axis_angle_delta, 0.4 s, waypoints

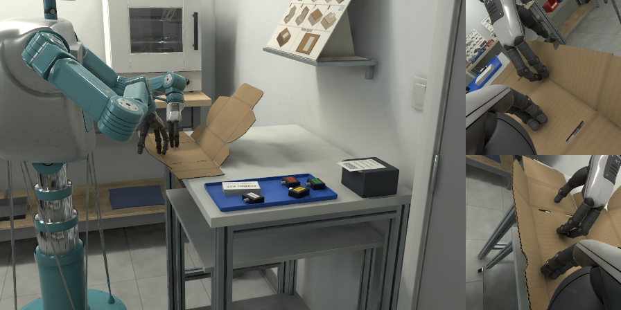R 330 -117 954, -12 -23 -97, 67 70 -25, 93, tips 15 -8 124, 22 98 126, 4 101 125. L 420 41 937, 1 -1 -100, 6 100 -1, 69, tips 15 -5 124, 21 -89 125, 4 -89 125. Base. Camera 226 -1705 1442, 22 93 -30, 97 -23 1

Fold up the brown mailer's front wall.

right position: 1.0 0.1 0.0; rotation: -0.91 0.28 0.29 0.7; gripper: 9.4; thumb: -0.1 0.0 0.1; index: -0.1 0.2 0.0; middle: 0.0 -0.1 0.0
left position: 0.0 0.1 -1.6; rotation: 0.29 0.38 0.88 0.5; gripper: 6.9; thumb: 0.0 0.0 0.0; index: 0.0 -0.1 0.0; middle: 0.0 -0.1 0.1
base: -0.1 0.0 0.0
